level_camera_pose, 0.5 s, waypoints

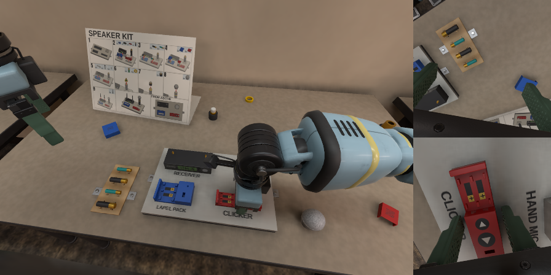R 89 448 182, 0 100 0, 13 0 99, 49. L -319 242 258, 0 100 -1, -66 1 75, 110. Base. Camera 483, 0 75 66, 100 0 0
R522612296500600500513500599049 L420561314500600499434501575110 B500500500

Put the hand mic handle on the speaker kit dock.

R527603298500600500513500599054
